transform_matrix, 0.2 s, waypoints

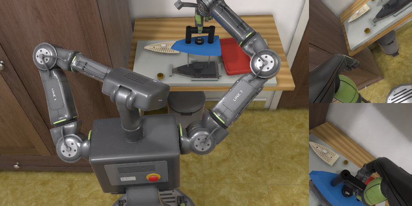R 503 -276 267, 0 1 -100, 100 -9 -1, 17, tips 15 32 124, 25 64 125, 6 64 125, -10 43 56, -22 42 51. L 230 -7 132, -12 0 -99, -99 0 12, 96, tips 15 12 123, 21 -106 124, 4 -106 125, -13 -107 122, -28 -104 102. Base. Camera -554 -101 1074, 64 3 -77, -4 -100 -7
right matrix: 0.087 0.996 -0.004 0.503 0.996 -0.087 0.008 -0.276 0.007 -0.005 -1.000 0.267; gripper: 0.017; thumb: 0.015 0.032 0.124; index: 0.025 0.064 0.125; middle: 0.006 0.064 0.125; ring: -0.010 0.043 0.056; little: -0.022 0.042 0.051
left matrix: 0.002 -0.993 -0.121 0.230 -1.000 -0.002 0.001 -0.007 -0.001 0.121 -0.993 0.132; gripper: 0.096; thumb: 0.015 0.012 0.123; index: 0.021 -0.106 0.124; middle: 0.004 -0.106 0.125; ring: -0.013 -0.107 0.122; little: -0.028 -0.104 0.102
base: 0.000 0.000 0.000

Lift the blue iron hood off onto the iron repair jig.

right matrix: 0.088 0.996 -0.002 0.503 0.996 -0.088 0.007 -0.276 0.007 -0.003 -1.000 0.272; gripper: 0.002; thumb: 0.019 0.063 0.110; index: 0.022 0.047 0.119; middle: 0.005 0.049 0.119
left matrix: 0.001 -0.993 -0.120 0.230 -1.000 -0.002 0.001 -0.007 -0.001 0.120 -0.993 0.132
